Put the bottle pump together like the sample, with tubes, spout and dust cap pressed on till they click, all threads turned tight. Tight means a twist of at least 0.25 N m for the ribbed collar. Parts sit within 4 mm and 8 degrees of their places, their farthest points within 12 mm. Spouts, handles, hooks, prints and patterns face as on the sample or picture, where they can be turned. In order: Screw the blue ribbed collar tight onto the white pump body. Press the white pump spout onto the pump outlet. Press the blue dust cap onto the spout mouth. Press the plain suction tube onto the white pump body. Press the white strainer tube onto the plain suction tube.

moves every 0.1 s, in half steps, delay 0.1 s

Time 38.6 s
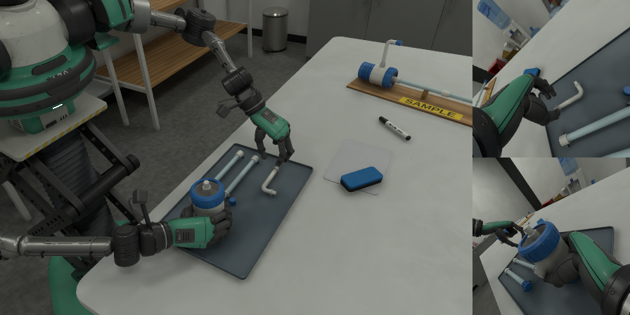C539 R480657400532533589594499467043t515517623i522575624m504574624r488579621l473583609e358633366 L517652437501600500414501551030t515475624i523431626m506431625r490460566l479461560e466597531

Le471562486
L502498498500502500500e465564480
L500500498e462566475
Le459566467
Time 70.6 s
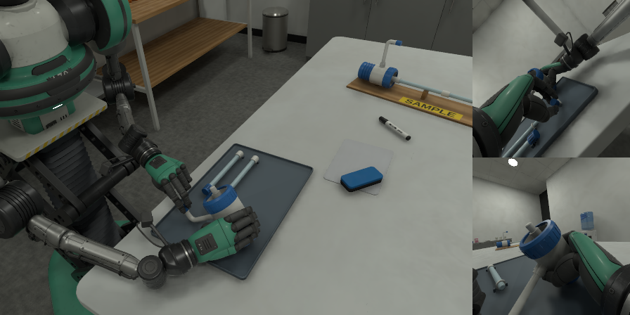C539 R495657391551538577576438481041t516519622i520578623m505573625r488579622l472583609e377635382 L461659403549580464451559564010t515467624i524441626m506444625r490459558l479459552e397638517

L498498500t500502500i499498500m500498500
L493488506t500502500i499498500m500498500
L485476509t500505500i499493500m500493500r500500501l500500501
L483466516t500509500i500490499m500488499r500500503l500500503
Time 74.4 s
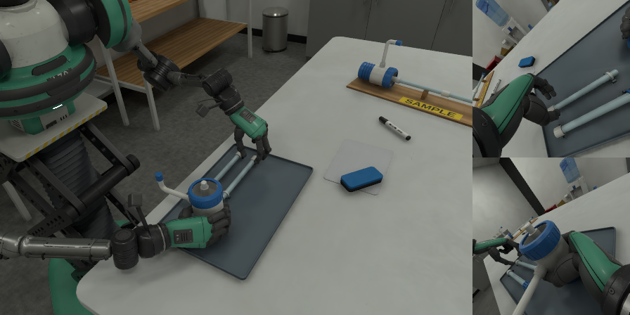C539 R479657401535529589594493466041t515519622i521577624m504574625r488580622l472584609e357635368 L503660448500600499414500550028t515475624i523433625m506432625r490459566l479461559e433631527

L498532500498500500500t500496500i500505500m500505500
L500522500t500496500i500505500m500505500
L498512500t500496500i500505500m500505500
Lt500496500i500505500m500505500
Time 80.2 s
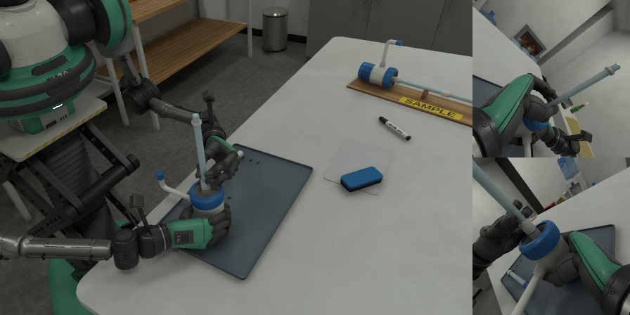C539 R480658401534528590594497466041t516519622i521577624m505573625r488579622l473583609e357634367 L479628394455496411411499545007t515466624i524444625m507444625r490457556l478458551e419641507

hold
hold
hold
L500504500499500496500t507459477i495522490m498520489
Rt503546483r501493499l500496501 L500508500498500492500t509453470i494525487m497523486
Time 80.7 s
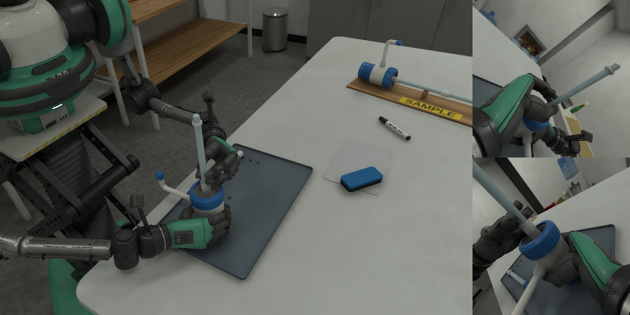C539 R480658401534528590594497466041t516519622i521577624m505573625r488579622l473583609e357634367 L478628394455497411411500545007t515465624i524444625m506444625r490457556l478458551e418641506

L498518500498500488500t509452469i494528486m498525485e493502495
L496528503497500486500i494529485e494500499
Rl500497500 L496536503500500488500t507453469e496500503
R502506500 L496542501502500491500e497500505
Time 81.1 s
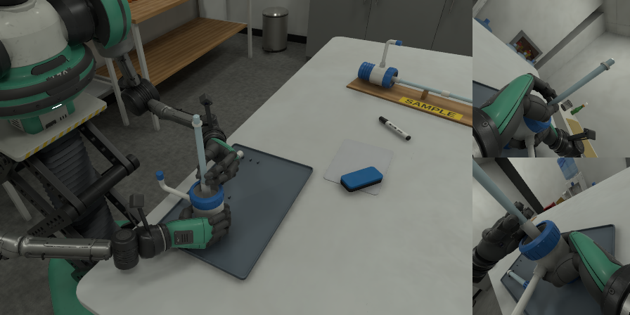C539 R479658401534528590594497466041t516519622i521577624m505573625r489579622l473584609e358634367 L478628395455497411411510545006t518463623i524442626m507443626r490457556l478458551e418641506

L498544500e497502505
L498544500508500498500t504454469i493530484m497526483
hold
hold
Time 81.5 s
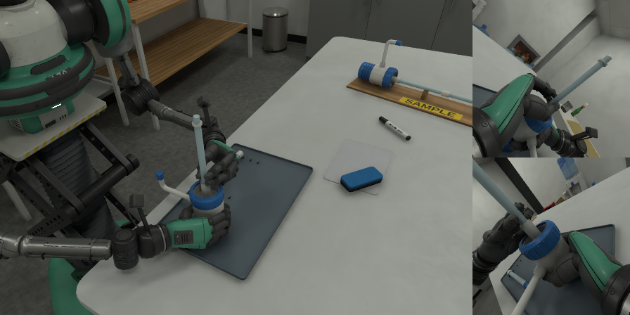C539 R479658401534528590594497466041t516519622i521577624m505573625r489579622l473584609e358634367 L478629395455498411411514544006t520462623i525441627m508443626r490457556l478458551e418641506

L500534500507502505500
L502524500508502509500
L502512500506502511500
L502502500506502511500
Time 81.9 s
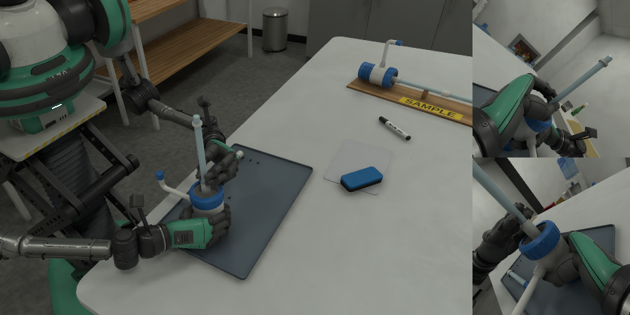C539 R479658401534528590594497466041t516519622i521577624m505573625r489579622l473584609e358634367 L478629395455497411411511544005t520462623i525441627m508443626r490457556l478458551e418641506

Rl500496501 L502496500504502509500
R502506498500500500500 L502494500
L502494500501500504500
hold
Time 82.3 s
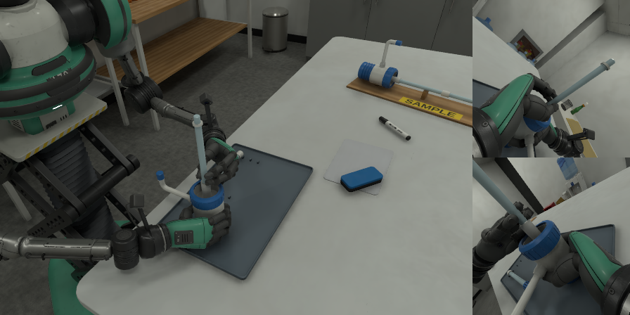C539 R480658401534527590594497465041t516519622i521577624m505573625r489579622l473583609e357634367 L478628395455497411411506545006t517463623i524442626m507443626r490457556l478458551e420640508

L500496500
R498506500
hold
L500498500t503474488i497516494m499515493
Rl500497500 Lt500499500i500500501m500501500
L500500500t500501500i500499500m499499500
Li500498500m499498500
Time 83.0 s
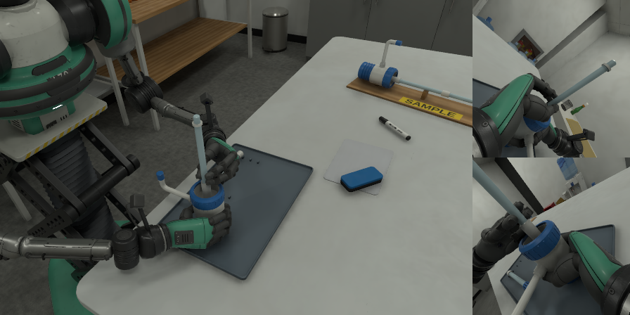C539 R480658400534528590594497465041t516519622i521577624m505573625r489579622l473584609e357634367 L478628394455497411411505545009t516465624i524441627m507442626r490457556l478458551e420640509

L500502502t501500499i500498499m500498499
L503502505t501501499i500498499m500498499
L510504520t500508500i499492499m500492499r500500503l500501503
L520504541t499512501i499491499m500491500r500501503
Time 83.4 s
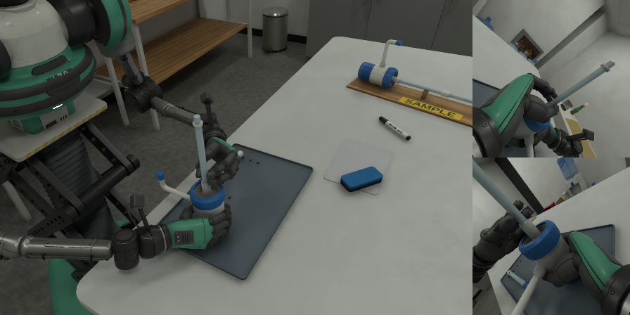C539 R480658400534527590594497466041t516519622i521577624m505573625r489579622l473584609e357634367 L479628396455497411411506545016t517468623i524437626m507437625r490457556l478459551e420640509

L529508564502500500500t499508501r500502507l501502506
L532514579505502497500i500498500r500501504
L528522588517502493500t499500500r500500504l500500503
L521532594531500483500r500500502l500500502
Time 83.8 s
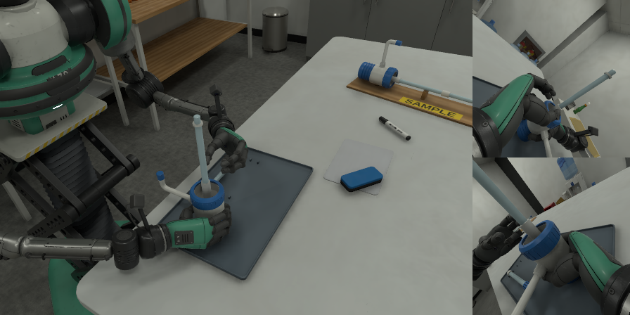C539 R480658400534527590594497466041t516519622i521577624m505573625r489579622l473584609e357634367 L485631411454502411411505546031t516476624i523430626m507431626r490459563l479460557e420638518

L516538599548500474500r500500502
L514540601561500467500r500500502
L513540604569502466500l500500501
L512542602572502463500r500501501
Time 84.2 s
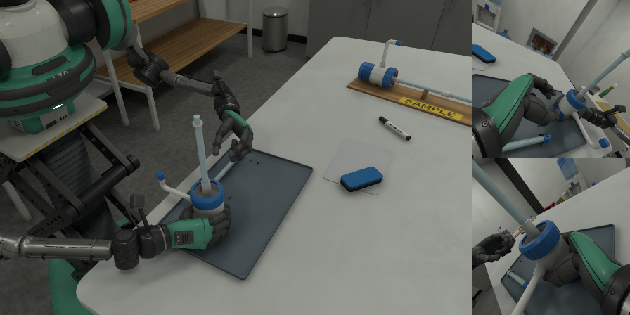C539 R480658400534527590594497466041t516519622i521577624m505573625r489579622l473584609e357634367 L488641432460545420412505547031t515476624i523431626m507430626r490459565l478461559e424626539

L511542596574502463500r500501501
L509540586574500461500
L505534566574502463500e519454533
L500522541574502463500
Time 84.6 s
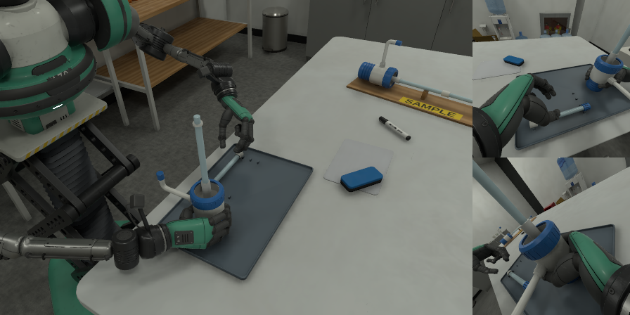C539 R480658400534527590594497466041t516519622i521577624m505573625r489579622l473584609e357634367 L490650451477586455413503550031t515476624i523431626m507430626r490460566l478460559e428612552

L500510518570500463500
L499504504559500468500
L499500496542500477500
L499498496526500487500
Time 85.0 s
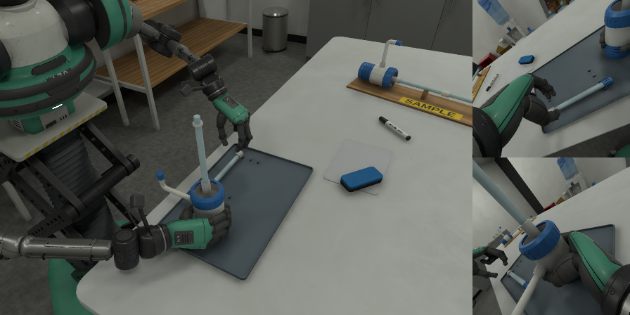C539 R480658400534527590594497466041t516519622i521577624m505573625r489579622l473584609e358634367 L491652454496600491414502551031t515476624i523431626m507430626r490460566l478460559e435611549

L500498498513500493500
hold
hold
hold
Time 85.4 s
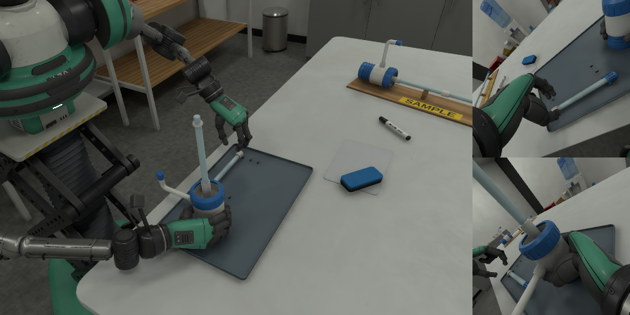C539 R480658400534527590594497466041t516519622i521577624m505573625r489579622l473584609e357634367 L491652454501600499414501551031t515476624i523431626m507430626r490460566l478460559e438613546

Rt503546482r500493499l500496501
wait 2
L502508500
L502518502
L503536504
L505550503498498500500t500498501i500503500m500504500
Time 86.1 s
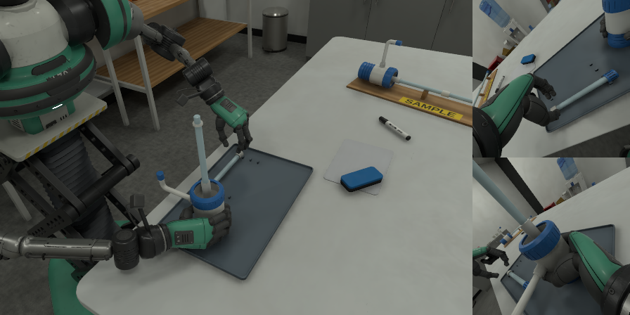C539 R480658400534527590594497465041t516519622i521577624m505573625r489579622l473584609e357634367 L491654454501600499414501551031t515476624i523431626m507430626r490460566l478460559e438613546

L505552503t500496501i500506500m500506500
L505544503t500495500m500506500
L502530502t500493500i500506500m500506500
L500520500t500494500i500506500m500506500
